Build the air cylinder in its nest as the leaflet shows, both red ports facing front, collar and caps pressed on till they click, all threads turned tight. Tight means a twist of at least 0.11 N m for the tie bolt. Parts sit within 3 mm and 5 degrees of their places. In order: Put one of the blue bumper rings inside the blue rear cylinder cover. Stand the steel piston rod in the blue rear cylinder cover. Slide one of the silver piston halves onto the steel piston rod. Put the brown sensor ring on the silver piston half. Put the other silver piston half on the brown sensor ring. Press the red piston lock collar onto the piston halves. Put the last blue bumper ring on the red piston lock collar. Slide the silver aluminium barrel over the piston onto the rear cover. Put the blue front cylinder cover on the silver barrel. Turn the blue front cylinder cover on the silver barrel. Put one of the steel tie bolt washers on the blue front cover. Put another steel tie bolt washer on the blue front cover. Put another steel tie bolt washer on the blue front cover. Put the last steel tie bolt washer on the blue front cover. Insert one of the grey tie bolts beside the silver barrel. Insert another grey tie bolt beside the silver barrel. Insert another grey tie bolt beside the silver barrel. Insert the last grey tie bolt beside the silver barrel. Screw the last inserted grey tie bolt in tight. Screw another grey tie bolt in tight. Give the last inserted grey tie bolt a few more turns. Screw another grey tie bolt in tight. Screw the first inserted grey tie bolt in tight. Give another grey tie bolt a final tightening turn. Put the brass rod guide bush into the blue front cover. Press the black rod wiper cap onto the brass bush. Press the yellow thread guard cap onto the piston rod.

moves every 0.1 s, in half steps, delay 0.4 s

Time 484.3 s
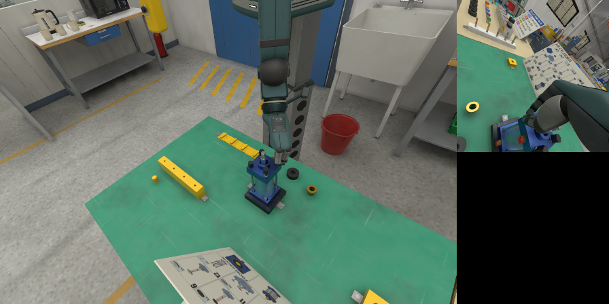C546 R527619348500600500496500400000t518538623i517552624m506545574e525485410

R502500500t486505500i512496500
R502500500t490507500i510494500
Rt497508500i504493499
Rt504509499i498491498
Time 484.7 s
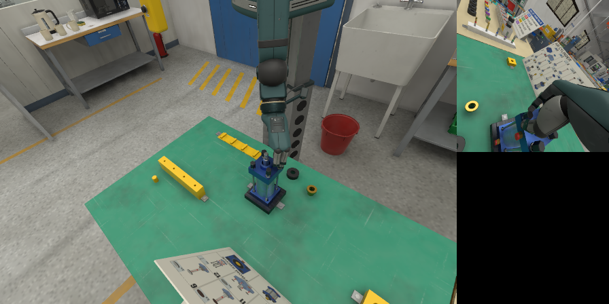C546 R526620348500600500496500400011t514529624i517564626m506545574e524485410

Rt507510499i494490498
Rt508506499i495493498
Ri497496499
Rt508504499i497496498
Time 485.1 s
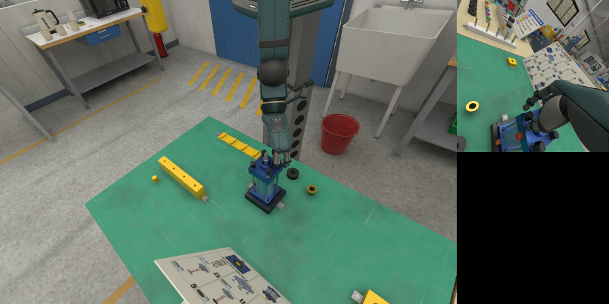C546 R526620348500600500496500400000t503536624i528557626m506545574e524485410

Rt508505499i497497498
Rt507506498i496497498
Rt507506498i496496498
R496500500t507506497i496496498
